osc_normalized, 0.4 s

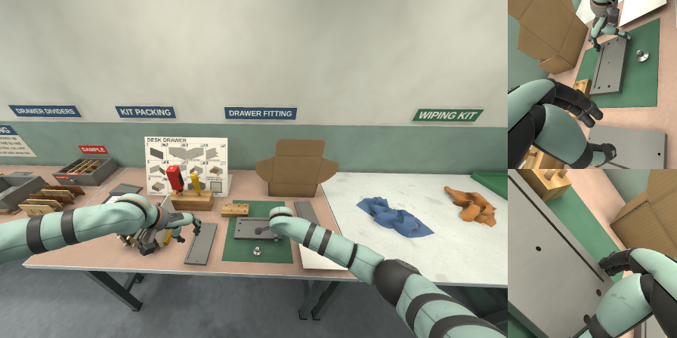R 551 -71 18, 0 -7 -100, 100 0 0, 81, tips 13 -15 101, 18 93 101, 3 93 104. L 426 218 147, 0 -1 -100, -70 71 0, 30, tips 12 -18 104, 20 -60 106, 5 -61 105. Base. Camera 125 4 631, 81 3 -59, 3 -100 0

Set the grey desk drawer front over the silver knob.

[-0.026, 0.072, 0.265, -0.405, 0.001, -0.007, -1.00, 0.000, 0.000, 0.000, 0.000, 0.000, 0.000, 0.000, 0.000, 0.000, 0.000, 0.002, 0.000, 0.000, 0.000, 0.000, 0.26, 0.000, 0.000, 0.000, 0.000, 0.000, 0.000, 0.000, 0.000, 0.000, 0.000, 0.000, 0.000]
